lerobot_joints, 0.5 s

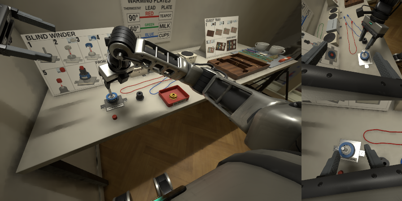R joints 71 21 -60 106 -129 93 45, 505 -17 978, 51 24 -83, 42 -91 0, 58. L joints 132 -14 138 73 94 107 -145, 538 131 1143, 10 -87 -48, -90 13 -42, 110. Torso joints 359. Camera 115 -30 1233, 65 -26 -71, -37 -93 0
{"right_j1.pos": 70.5, "right_j2.pos": 21.4, "right_j3.pos": -59.6, "right_j4.pos": 105.9, "right_j5.pos": -128.8, "right_j6.pos": 93.1, "right_j7.pos": 45.1, "right_grip.pos": 53, "left_j1.pos": 131.7, "left_j2.pos": -14.3, "left_j3.pos": 137.6, "left_j4.pos": 73.3, "left_j5.pos": 94.0, "left_j6.pos": 107.1, "left_j7.pos": -145.1, "left_grip.pos": 100, "t1.pos": 358.9}

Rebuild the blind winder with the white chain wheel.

{"right_j1.pos": 62.7, "right_j2.pos": 37.9, "right_j3.pos": -56.4, "right_j4.pos": 117.9, "right_j5.pos": -130.3, "right_j6.pos": 91.6, "right_j7.pos": 48.9, "right_grip.pos": 53, "left_j1.pos": 131.7, "left_j2.pos": -14.3, "left_j3.pos": 137.6, "left_j4.pos": 73.2, "left_j5.pos": 94.0, "left_j6.pos": 107.1, "left_j7.pos": -145.1, "left_grip.pos": 100, "t1.pos": 358.8}
